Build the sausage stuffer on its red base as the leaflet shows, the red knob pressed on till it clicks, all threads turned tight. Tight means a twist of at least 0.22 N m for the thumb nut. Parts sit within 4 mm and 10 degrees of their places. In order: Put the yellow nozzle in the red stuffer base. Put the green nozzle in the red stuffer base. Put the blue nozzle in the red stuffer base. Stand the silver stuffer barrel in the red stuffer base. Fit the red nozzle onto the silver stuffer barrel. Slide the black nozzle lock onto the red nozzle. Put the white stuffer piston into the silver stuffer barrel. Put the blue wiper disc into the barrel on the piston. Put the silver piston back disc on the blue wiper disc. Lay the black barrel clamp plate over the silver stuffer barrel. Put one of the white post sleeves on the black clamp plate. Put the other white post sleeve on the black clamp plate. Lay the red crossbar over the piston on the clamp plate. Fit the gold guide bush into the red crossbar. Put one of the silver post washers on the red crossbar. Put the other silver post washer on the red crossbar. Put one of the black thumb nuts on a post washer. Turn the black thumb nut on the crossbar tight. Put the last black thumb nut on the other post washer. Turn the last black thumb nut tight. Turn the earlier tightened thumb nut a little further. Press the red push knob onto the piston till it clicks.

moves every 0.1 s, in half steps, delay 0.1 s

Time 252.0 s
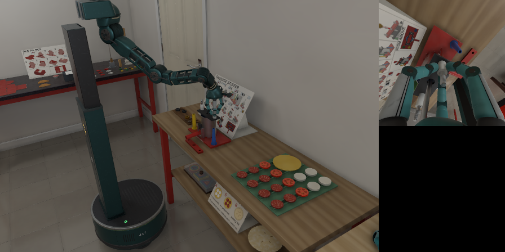C527 R529681632499600498411498454018t500482652i517510653m486508653e453627652

Rt500497500i502501500m497502500
Rt500491501i507504500m490506500
Rt500486501i513507500m486508500
Rt500482501i515509500m483510500
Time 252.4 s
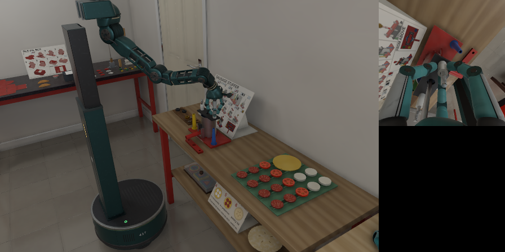C527 R529681632499600498411498454035t500473653i522513653m479512652e453627652

Rt500481500i516509500m483510500
Rt500488500
hold
hold
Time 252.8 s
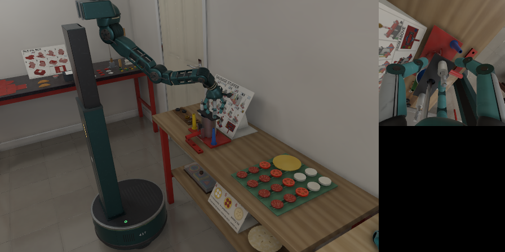C527 R529681632499600498411498454069t500456653i537521653m463521653e453627652

hold
hold
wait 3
R500490500
R500474500
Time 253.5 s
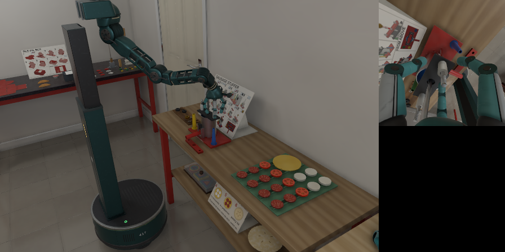C527 R529680632499600498411498454072t500456653i538522653m462522653e453627652

R500456500
R498440499
R492430494
R480428482
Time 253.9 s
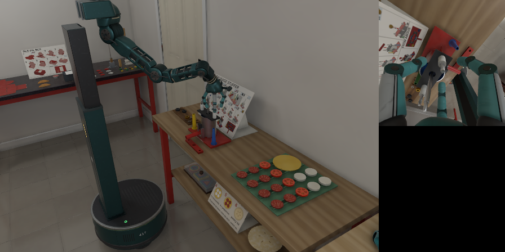C527 R528668632500600498411499454072t500456653i538522653m462522653e454625651

R461450468
R441486450502502501500
R430524444
R435556452
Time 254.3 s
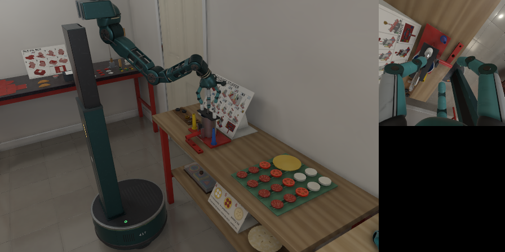C527 R516664622500600498411499455072t500456653i538522653m462522653e448630646

R447578463502502501500
R456588472
R460594481500502500500
R465598486
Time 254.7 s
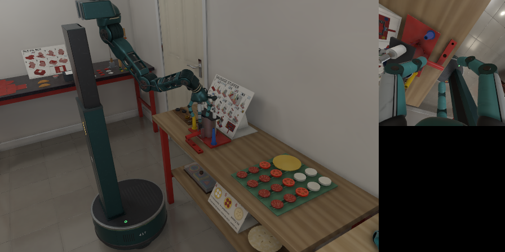C527 R505686615500600500410499456072t500456653i538522653m462522653e438638646

R469598490
R472598494501502498500
R477592497
R483578498
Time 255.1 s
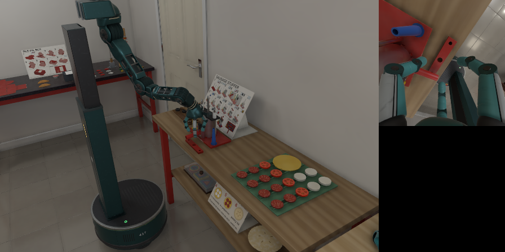C527 R500704614500600500410500457072t500456653i538522653m462522653e432642647

R489560499
R493542501
R497524501
R500514500
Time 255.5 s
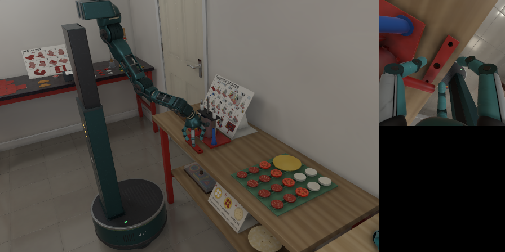C527 R498715614500600500410500457072t500456653i538522653m462522653e432642647

R500508500
hold
hold
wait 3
R500514500
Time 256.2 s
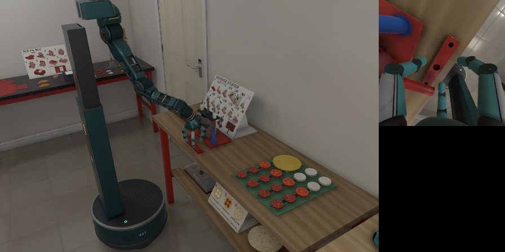C527 R498715614500600500410500457072t500456653i538522653m462522653e432642647

R501530498
R501534498
R500530500500502500500
R500522500
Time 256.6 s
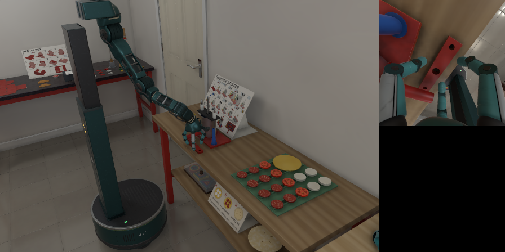C527 R498721614500600500410500457072t500456653i538522653m462522653e435639645

R502512501500500500500
hold
R499504502
hold
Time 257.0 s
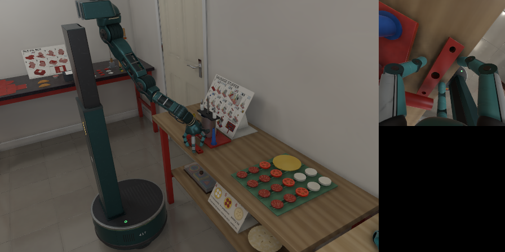C527 R498723614500600500410500457072t500456653i538522652m461522652e436638644

hold
Rt500506499i495497500m505497500
Rt500512500i490495500m510494500
Rt500512500i490494500
Rt500512500i490494500m510494500
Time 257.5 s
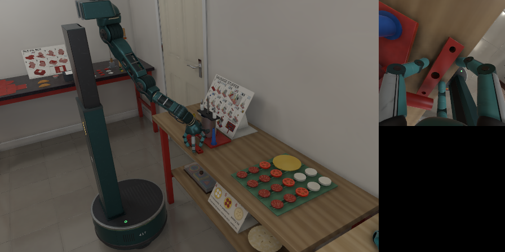C527 R498723614500600500410500457053t500467653i530518652m468518652e436638644

Rt500506500i490494500m510494500
Rt500505500i496498500m509495500
Rt500500499i501501500m504497500
Rt500504499i497498499m503498499
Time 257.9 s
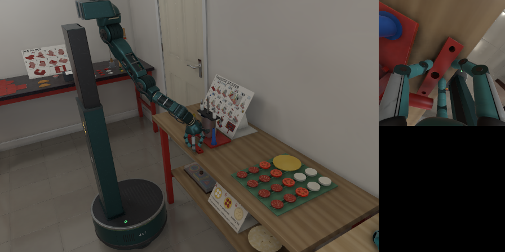C527 R498723614500600500410500457045t500469653i527516653m474515653e436638644

Rt500509497i490494497m508495497
Rt500514496i484490494m515491494
R497500501t500516495i483490493m517490493
R492494498i486492494
R482492491t500516494i490494495m510494495
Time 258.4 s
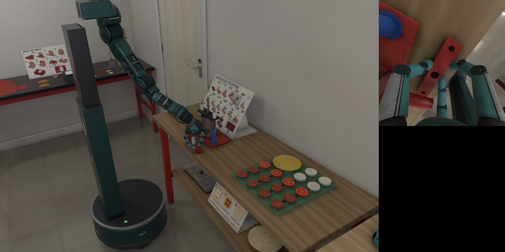C527 R498723614500600500410500457035t500469653i520511651m480512651e435639644

R470494484i493495497m506495497
R463496480t500518493i493495497m506495497
R459496478i494494497m505494497
R467488482i494494497m505494497
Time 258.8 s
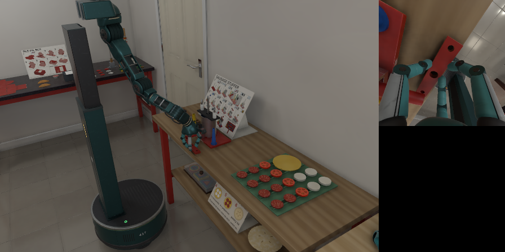C527 R491722610500600500410500457034t500468653i519511650m480511650e429643645

R479478489i494493497m505493497
R492468494i495493497m505493497
R498464499i495492497m504492497
R499454502i495492497m504492497
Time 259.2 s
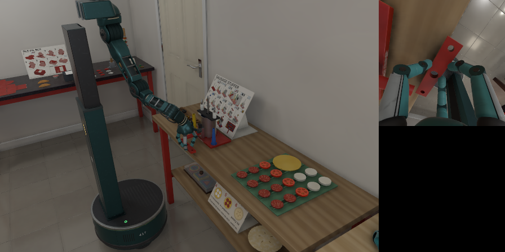C527 R487717608500600500410500457034t500468653i519511651m480511650e425645646

R499438502i495492497m504491497
R503422504i496491497m503491497
R506410510i496491497m503491497
R509404516502498501500i497491497m502491497
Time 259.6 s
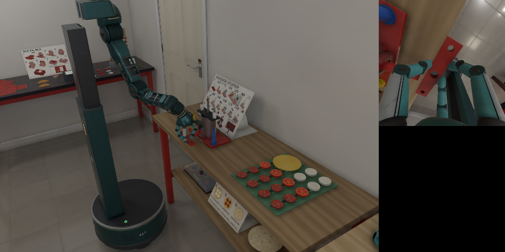C527 R487702608500600500410500457034t500468653i519511651m480511650e424646648

R514404521i497491497m502490498
R520406527500498500500i497491498m502490498
R526410532t500519493i498491498m502490498
R532414533i498490498m502490498
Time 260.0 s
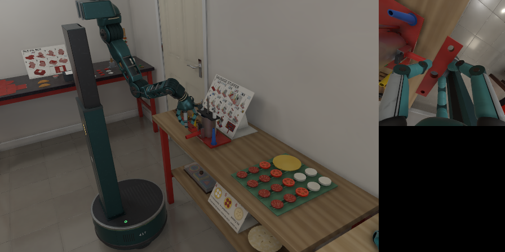C527 R492679615500600500410500456035t500468653i520511651m480512651e429644647

R539414537502498501500i498490497m502490497
R544418540i498490497m502490497
R549424540500498500500i498490497m502490497
R554428543i498490498m501490498
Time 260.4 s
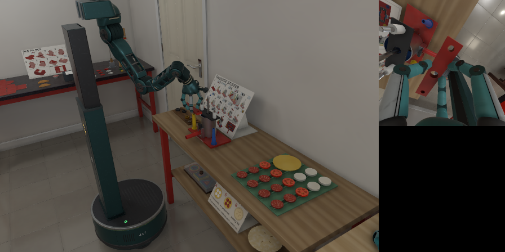C527 R500663622500600500411500455035t500468653i520511650m480512650e439637647

R557432546t500519492i498490498m501490498
R561444551502498501500i498490498m501490498
R565458557i498490498m502490498
R556482557i498490498m502490498
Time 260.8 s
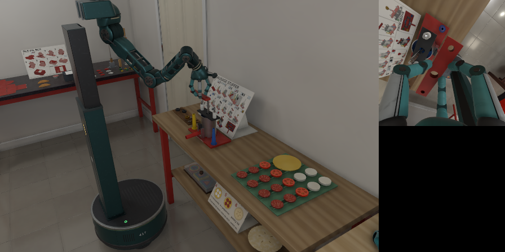C527 R513650632499600500411500454035t500469653i520511651m480512651e451628650

R542510550i498490498m502490498
R525526534i498490498m502490498
R511528517i498490498m502490498
R502524505i498490498m502490498
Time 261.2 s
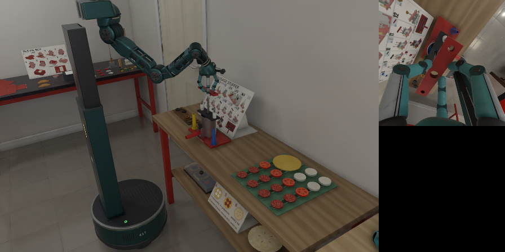C527 R522653642499600500411500454035t500469653i520511651m480512651e453628655

R498516499i498490497m502490497
Ri498490497m502490497
R500502500i498490497m502490497
Ri498490498m502490498
